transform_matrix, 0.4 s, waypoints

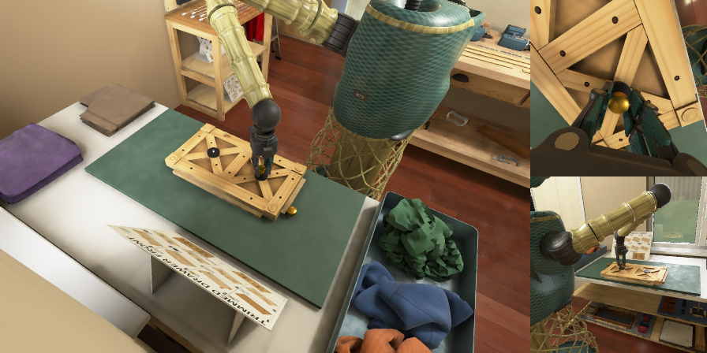R 612 -96 94, 0 1 -100, -87 49 0, 29. Base. Camera 1118 338 825, -50 -41 -76, -69 72 7
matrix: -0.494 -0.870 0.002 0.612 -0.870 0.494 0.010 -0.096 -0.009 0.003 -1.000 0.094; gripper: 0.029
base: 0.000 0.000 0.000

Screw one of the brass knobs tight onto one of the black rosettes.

matrix: -0.865 -0.501 0.005 0.612 -0.501 0.865 0.010 -0.096 -0.010 0.006 -1.000 0.090; gripper: 0.000
